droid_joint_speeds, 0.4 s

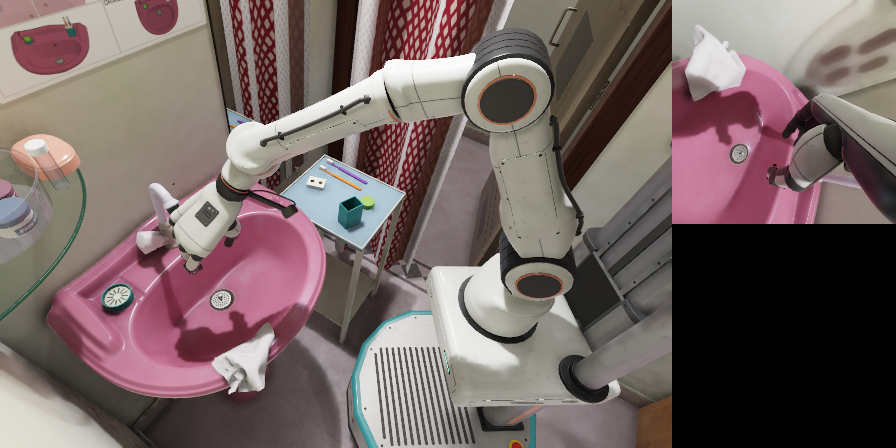R joints 17 24 101 -129 -38 87, 689 -120 882, 16 -28 -95, 67 73 -11, 42, tips 22 22 177, 21 108 178, 9 62 105, -14 57 93, -30 56 84. Torso joints 460. Base. Camera 478 379 1572, -8 -65 -75, -100 4 7

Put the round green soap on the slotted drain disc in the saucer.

[0.43, -0.33, 0.54, 0.37, -0.25, -0.78, 0.72, 0.000, 0.009, 0.000, 0.000, 0.008, 0.000, 0.000, 0.000, 0.005, 0.001, -0.001, 0.004, -0.001, -0.001, 0.004, 0.000, 0.000, 0.000, 0.000]
